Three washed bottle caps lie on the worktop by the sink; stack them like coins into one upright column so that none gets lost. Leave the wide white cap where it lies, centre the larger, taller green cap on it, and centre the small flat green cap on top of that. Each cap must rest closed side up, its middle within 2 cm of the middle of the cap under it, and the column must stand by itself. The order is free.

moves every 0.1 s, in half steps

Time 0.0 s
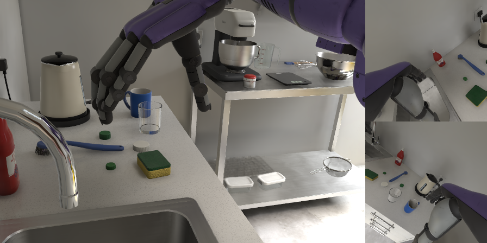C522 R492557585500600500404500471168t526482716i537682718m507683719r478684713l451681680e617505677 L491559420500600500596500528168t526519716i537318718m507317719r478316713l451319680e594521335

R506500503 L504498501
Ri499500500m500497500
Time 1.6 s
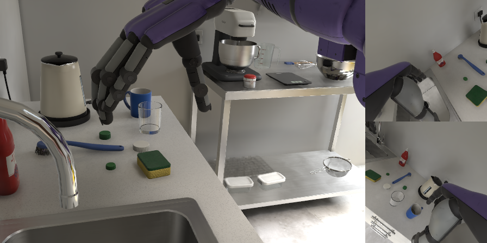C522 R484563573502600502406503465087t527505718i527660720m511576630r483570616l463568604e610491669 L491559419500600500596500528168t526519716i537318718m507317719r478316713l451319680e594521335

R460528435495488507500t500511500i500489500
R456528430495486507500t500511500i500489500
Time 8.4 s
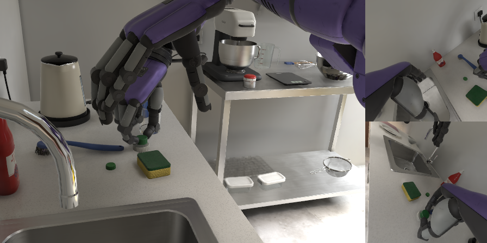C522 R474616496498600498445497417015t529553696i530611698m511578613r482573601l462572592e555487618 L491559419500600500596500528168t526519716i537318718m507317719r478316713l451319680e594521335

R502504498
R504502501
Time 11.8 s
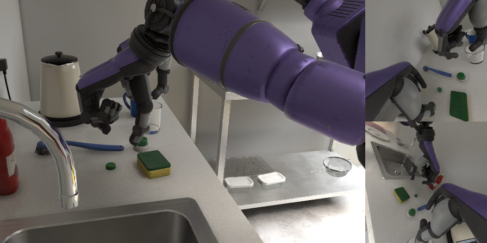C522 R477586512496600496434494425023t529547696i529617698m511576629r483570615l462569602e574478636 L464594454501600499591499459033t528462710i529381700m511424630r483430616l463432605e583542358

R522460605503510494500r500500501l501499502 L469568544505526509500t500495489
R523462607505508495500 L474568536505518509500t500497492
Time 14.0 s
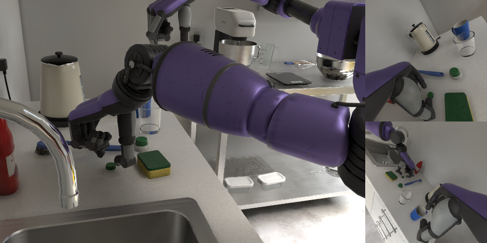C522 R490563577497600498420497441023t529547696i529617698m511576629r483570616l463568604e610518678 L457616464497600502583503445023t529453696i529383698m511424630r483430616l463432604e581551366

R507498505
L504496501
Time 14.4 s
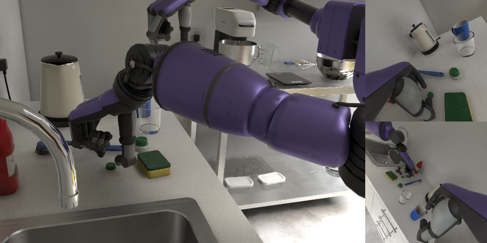C522 R490563577497600498420496441023t529547696i529617698m511576629r483570616l463568604e610518678 L457616464497600502583504445023t529453696i529383698m511424630r483430616l463432604e582551366

Lt501496500i500502500
L504500501t501496499i500502499
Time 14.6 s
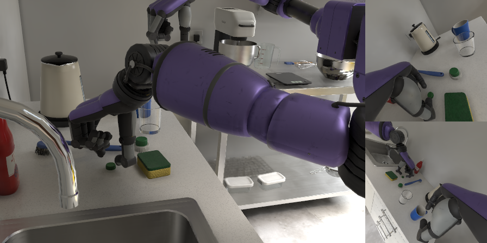C522 R490563577497600498420497441023t529547696i529617698m511576629r483570616l463568604e610518678 L457616464497600502583503445022t529452696i529383698m511424630r483430616l463432604e582551366

L504504501t501498500i500501500
L502508500t500498499i500503499m500500499l500500499
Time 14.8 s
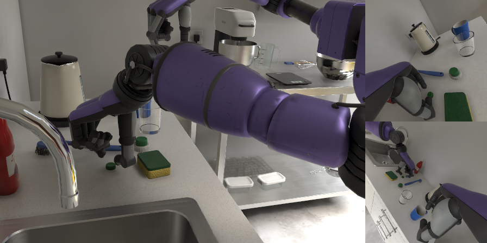C522 R490563577497600498420497441023t529547696i529617698m511576629r483570616l463568604e610518678 L457616464497600502583503445019t529450696i529384698m511424630r483430616l463432604e582551366

L502508500t500493498i501507498m500500495r500499495l500499496
L504508501t499500500i500501500m500500499r500500499l500500499
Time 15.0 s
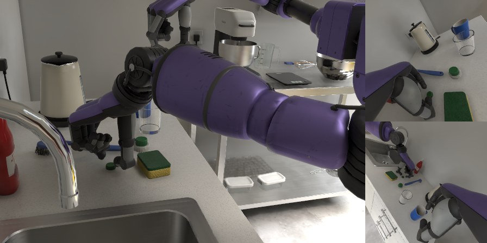C522 R490563577497600498420497441023t529547696i529617698m511576629r483570616l463568604e610518678 L457618464497600502583503445015t529447695i530387697m511424628r483429614l463431603e582552366

L504508501t500499500i500501500m500500502r500500501
L504508501t500503501i499499501r500500503l501501502
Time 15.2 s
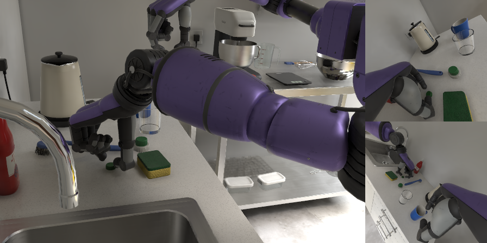C522 R490563577497600498420497441023t529547696i529617698m511576629r483570616l463568604e610518678 L457619464497600502583503445015t529447695i530387697m511424628r483430614l462431603e582553366

L504508501
L504510501
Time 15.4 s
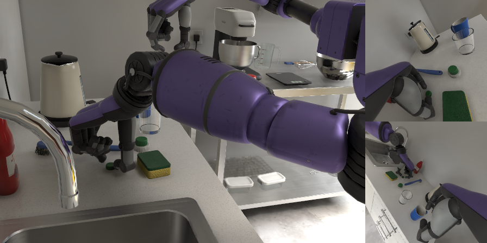C522 R490563577497600498420497441023t529547696i529617698m511576629r483570616l463568604e610518678 L457620464497600502583503445016t529448695i529386698m511425629r483429615l463432604e582554366

L504510501i500501500l500500501
L504508501
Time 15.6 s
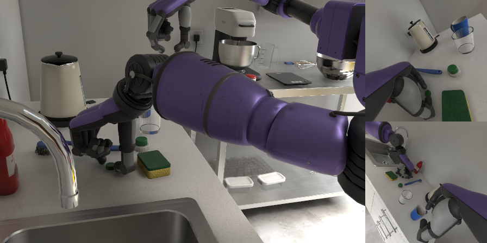C522 R490563577497600498420497441023t529547696i529617698m511576629r483570616l463568604e610518678 L457621464497600502583503445016t529448695i529386698m511425629r483429615l463432604e582554367

L504508501
hold
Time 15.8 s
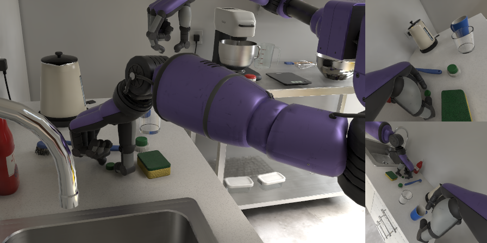C522 R490563577497600498420497441023t529547696i529617698m511576629r483570616l463568604e610518678 L457622464497600502583504445017t529449695i529387697m511425629r483429616l463432605e582555366

R504500501 L504498501
hold
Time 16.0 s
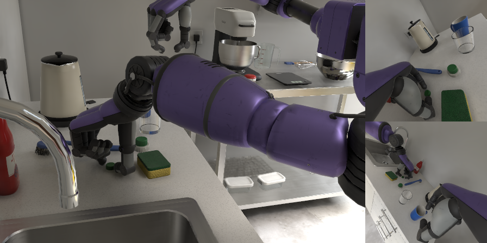C522 R490564577497600498420497441023t529547696i529617698m511576629r483570616l463568604e610518678 L457622464497600502583504445017t529449695i529387698m511425629r483429616l463432605e582555366

R506498503
hold
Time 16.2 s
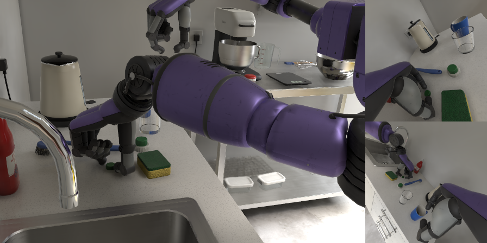C522 R490564577498600498420497441023t529547696i529617698m511576629r483570616l463568604e610518678 L457622464497600502583504445016t529449695i529387698m511425629r483429616l463432605e582555367

hold
hold
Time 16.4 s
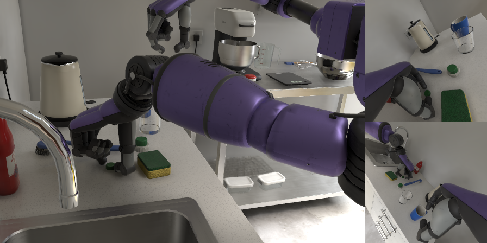C522 R490563577497600498420497441023t529547696i529617698m511576629r483570616l463568604e610518678 L457622464497600502583504445017t529449695i529387698m511425629r483429616l463432605e582555367

Lt500495500i500505500
L504500499t500489500i501512500
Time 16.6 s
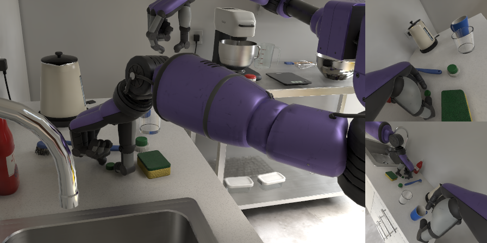C522 R490564577497600498420497441023t529547696i529617698m511576629r483570616l463568604e610518678 L457622464497600502583504445015t529447695i529388698m511425629r483429616l463432605e582555367

Lt500498500i500502500m500499500r500500499l501500499
Lt500499499i500501499m500500495r500500495l501499495
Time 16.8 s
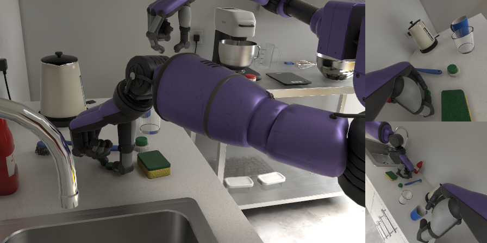C522 R490563577497600498420497441023t529547696i529617698m511576629r483570616l463568604e610518678 L457622464497600502583504445007t529442696i530393698m511425629r483429616l463432605e582555366

L502502500m500501494
L502500500t500498499i500502499m500500494r500500495l501499496
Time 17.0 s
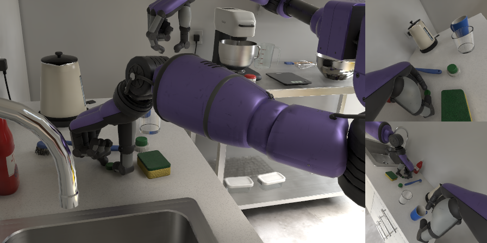C522 R490563577497600498420497441023t529547696i529617698m511576629r483570616l463568604e610518678 L457622464497600502583504445008t529443695i530392697m511425625r483429611l463431600e582555366

Lt500498500m500500494r499500495l501499496
Li500502500m500500494r499499495l501499496
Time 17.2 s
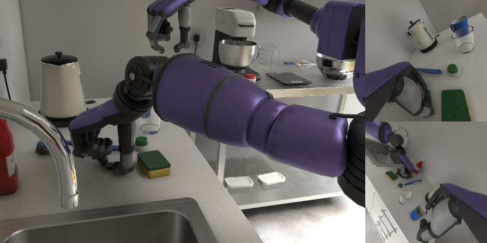C522 R490564577497600498420497441023t529547696i529617698m511576629r483570616l463568604e610518678 L457622464497600502583504445008t529443695i530393697m511424621r483429609l463430598e582555367

L504496501m500500495r500499495l500499496
L504488501t500498500m500499495r500499495l500499496
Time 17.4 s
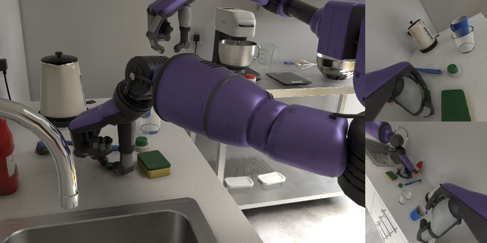C522 R490563577497600498420497441023t529547696i529617698m511576629r483570616l463568604e610518678 L457622464497600502583504445007t529442695i530393697m511425617r483429606l463429595e582555367

L504474503i500502500r500499496l500499496
L507450509500498500500t500497499m500498497r499498497l500499497
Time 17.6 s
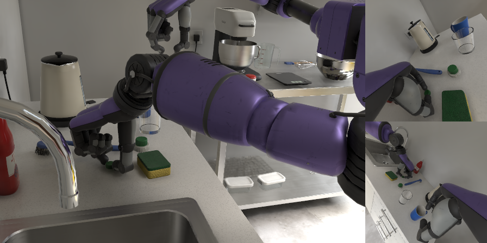C522 R490564577497600498420497441023t529547696i529617698m511576629r483570616l463568604e610518678 L457620464497600502583504445007t529442695i530393697m511424614r483429602l462429593e582554366

L513434518500494500500t501497499i501503499r499498498e492468527
L524434540500492500500r499498498e489438529
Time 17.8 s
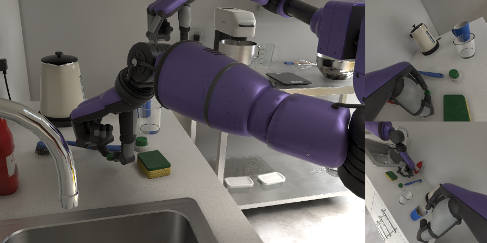C522 R490564577497600498420497441023t529547696i529617698m511576629r483570616l463568604e610518678 L458615465497600502584504446008t529442695i530393698m511423613r483427601l462428591e581550366

L535446560498490500500e490422537
L545468574498488500500i500503499e491444545
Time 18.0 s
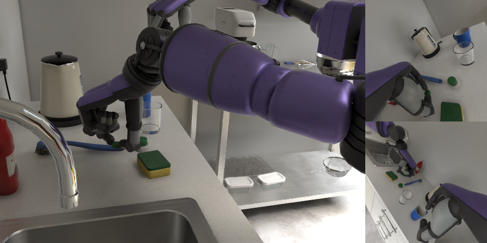C522 R490563576498600498420497441023t529547696i529617698m511576629r483570616l463568604e610517678 L461608472497600502587504450008t529442695i531393697m511422613r482426600l462428591e581540368

L548482581498486500500r500499500e494474550
L547498574498488500500e491498555
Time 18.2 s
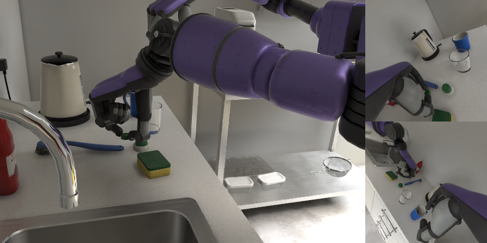C522 R490564577498600498420497441023t529547696i529617698m511576629r483570616l463568604e610517678 L466606481497600502590504456008t530442695i530393697m511422613r482426600l462428591e580535371

L542504569498492500500e494508552
L534508556500496498500e495514544
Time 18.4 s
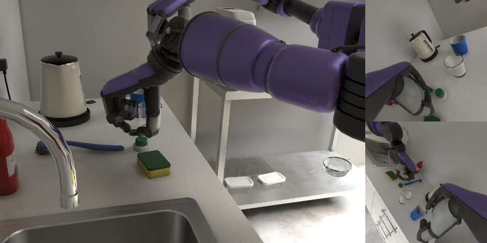C522 R490564577497600498420497441023t529547696i529617698m511576629r483570616l463568604e610517678 L471606489496600501591504459008t530442695i530393697m511422613r482426600l462428591e580534375

L528510543500498498500
L517512523
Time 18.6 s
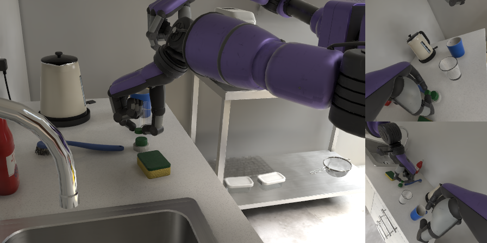C522 R490563577497600498420497441023t529547696i529617698m511576629r483570616l463568604e610518678 L473607493496600501592504460008t530442695i530393697m511422613r482426600l462428591e579534379

L511514510
hold
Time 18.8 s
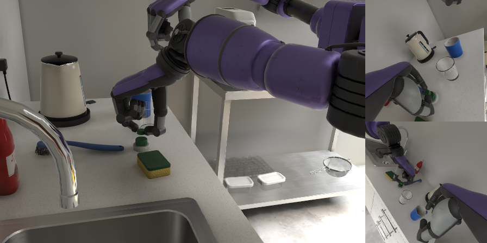C522 R490564577497600498420497441023t529547696i529617698m511576629r483570616l463568604e610518678 L474609495497600501592503461008t530442695i530393697m511422613r482426600l462428591e579535380

L502500498
hold
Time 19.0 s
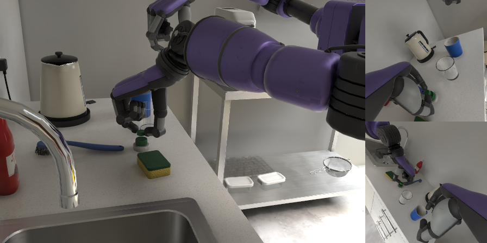C522 R490564577497600498420497441023t529547696i529617698m511576629r483570616l463568604e610518678 L474610495497600501592503460008t530442695i530393697m511422613r482426600l462428591e579535379

hold
L502504500
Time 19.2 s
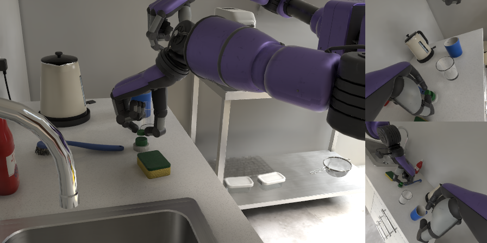C522 R490563577497600498420497441023t529547696i529617698m511576629r483570616l463568604e610518678 L474609495497600501592503460008t530442695i530393697m511422613r482426600l462428591e579535379

L502510500
L502514500
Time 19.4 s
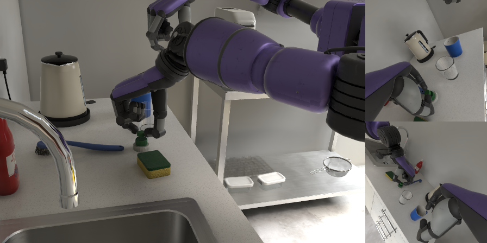C522 R490564577497600498420497441023t529547696i529617698m511576629r483570616l463568604e610518678 L474611495497600501592503460008t530442695i530393697m511422613r482426600l462428591e579536380

L502512500
L504506501
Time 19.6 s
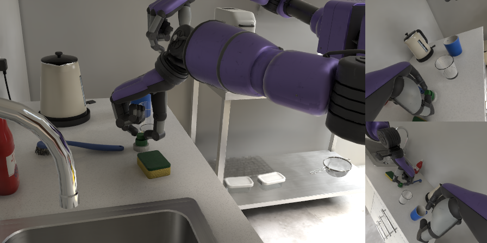C522 R490564577497600498420497441023t529547696i529617698m511576629r483570616l463568604e610518678 L474612495497600501592503460008t530442695i530393697m511422613r482426600l462428591e579537380

L504502501
hold
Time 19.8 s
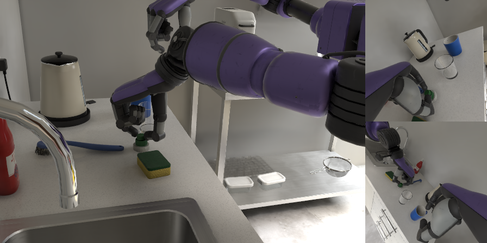C522 R490564577497600498420497441023t529547696i529617698m511576629r483570616l463568604e610518678 L474613495497600501592503460008t530442695i530393697m511422613r482426600l462428591e579537379

hold
hold
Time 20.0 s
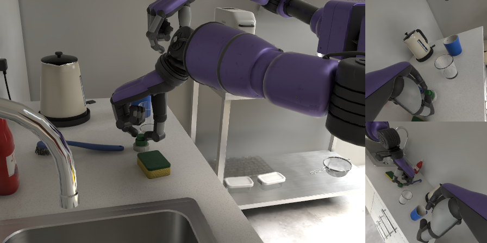C522 R490563577497600498420497441023t529547696i529617698m511576629r483570616l463568604e610518678 L474613495497600501592503460008t530442695i530393697m511422613r482426600l462428591e579537379

hold
Lt500499500i500501500
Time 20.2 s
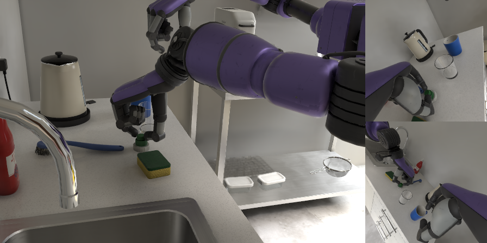C522 R490564577497600498420497441023t529547696i529617698m511576629r483570616l463568604e610518678 L474613495497600501592503460008t530442695i530393697m511422613r482426600l462428591e579537379

Lt500501500i500501500
L502498500500498500500t500502500i500499500
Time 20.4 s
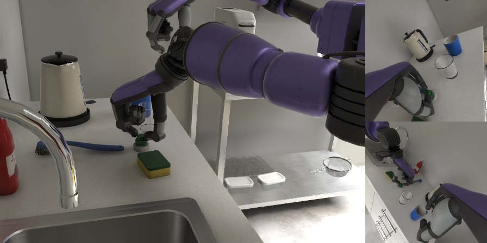C522 R490564577497600498420497441023t529547696i529617698m511576629r483570616l463568604e610518678 L474613495497600501592503460009t529443695i530393698m511422613r482426600l462428591e579537379

Lt500503500i500497500
L504498501t500503500i499495500
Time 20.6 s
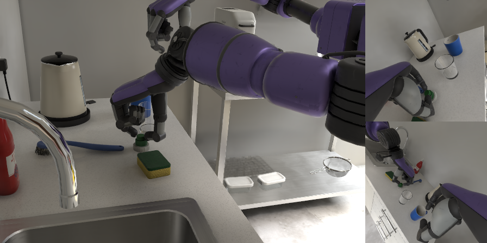C522 R490564577497600498420497441023t529547696i529617698m511576629r483570616l463568604e610518678 L474613495497600501592503461011t529444695i530391698m511422613r482426600l462428591e579537380

L504496501t500508500i499492500m500501504r500501503l500501503
L504486501500498500500t500508500i499493500m500501509r500500506l501504505
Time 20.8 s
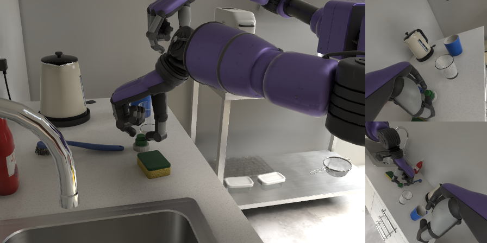C522 R490564577497600498420497441023t529547696i529617698m511576629r483570616l463568604e610518678 L474613495497600501592503461018t529449695i529386698m511423615r482427602l461429593e579537380

L504472501m500500511r500501507l502504506
L506448499500498500500m500500510r500500506l502503505e501486508
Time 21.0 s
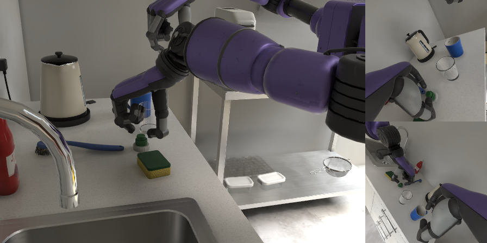C522 R490564577497600498420497441023t529547696i529617698m511576629r483570616l463568604e610518678 L474610495497600502592503462023t529452695i529383698m511423622r483427606l462432596e579536380

L511426496500498500500m500501507l501500503e501468506
L522412491500496500500m500500503r500500504l501500503
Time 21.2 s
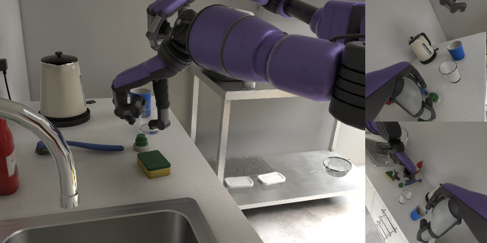C522 R490563577497600498420497441023t529547696i529617698m511576629r483570616l463568604e610518678 L475600494496600502593504463023t529453695i529383698m511424628r483427610l463432599e579531379

L538410488498496500500m500500502r500500504l501500503
L552424482r500501503l501500503
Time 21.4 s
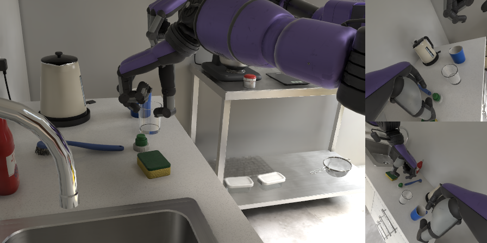C522 R490563577498600498420497441023t529547696i529617698m511576629r483570616l463568604e610517678 L478593493496600502593505465023t529453695i529383698m511424628r483427612l463433601e580526376

L554440480498498498500m500500502r500501502l500499502
L548454481r500501502l500499502e505484481
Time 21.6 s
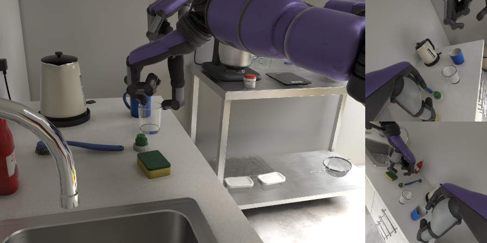C522 R490564577498600498420497440023t529547696i529617698m511576629r483570616l463568604e610517678 L485585490494600502594506466023t529453695i529383698m511424630r483428614l463432603e582522370

L539466484r500501502e504488488
L526478490497500493500r500502502e500498502
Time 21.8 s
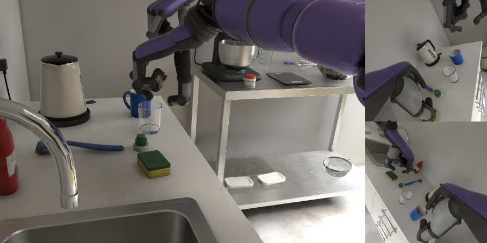C522 R490564577498600498420497441023t529547696i529617698m511576629r483570616l463568604e610518678 L489581489494600502594506466023t529453695i529383698m511424630r483429615l463432604e583519367

L517488495e496506512
Le496508514
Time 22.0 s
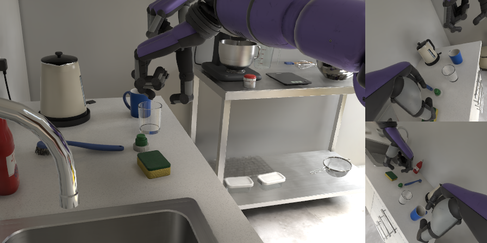C522 R490563577497600498420496441023t529547696i529617698m511576629r483570616l463568604e610518678 L490581488495600502594505467023t529453695i529383698m511424630r483430616l463432604e583518366

hold
hold
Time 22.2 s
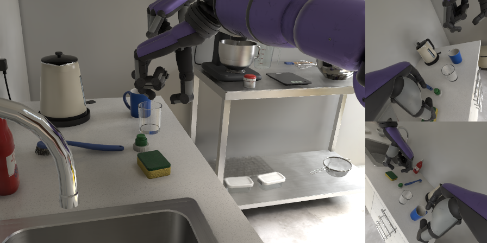C522 R490564577497600498420497441023t529547696i529617698m511576629r483570616l463568604e610518678 L490581488497600501594504466023t529453695i529383698m511424630r483430616l463432604e583517367

hold
hold
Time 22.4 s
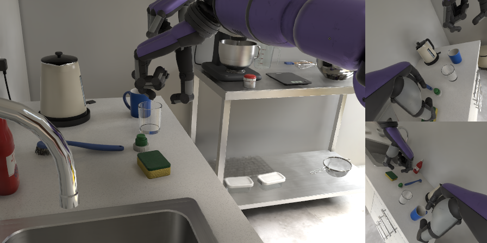C522 R490563577497600498420497441023t529547696i529617698m511576629r483570616l463568604e610518678 L490581488497600501594503466023t529453695i529383698m511424630r483430616l463432604e583517367

hold
hold
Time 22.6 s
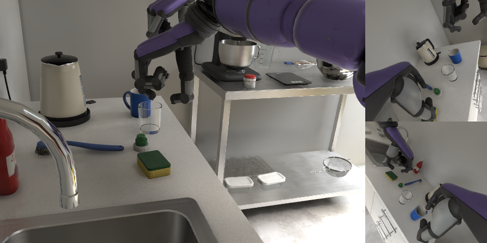C522 R490564577497600498420497441023t529547696i529617698m511576629r483570616l463568604e610518678 L490581488497600501594503466023t529453695i529383698m511424630r483430616l463432604e583517367

hold
hold
